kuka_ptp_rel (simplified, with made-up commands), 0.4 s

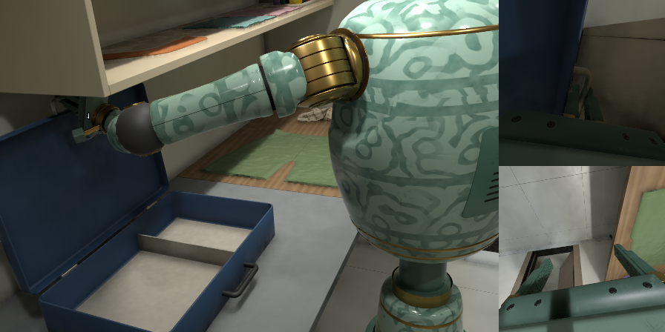R joints -1 6 16 120 35 -122 76, 361 -410 183, 27 -32 -91, 77 64 0, 110. L joints 65 60 -79 76 -26 -73 54, 628 561 485, 77 52 37, -31 -21 93, 10. Torso joints 468. Base. Camera -601 719 748, 81 -43 -39, -50 -86 -9

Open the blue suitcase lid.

R: PTP_REL {A1 0.05, A2 0.00, A3 -0.03, A4 -0.06, A5 -0.03, A6 -0.01, A7 0.01}
L: PTP_REL {A1 0.78, A2 -0.90, A3 -0.17, A4 -2.09, A5 -0.06, A6 1.78, A7 -1.29}
L: GRIP(7.4)
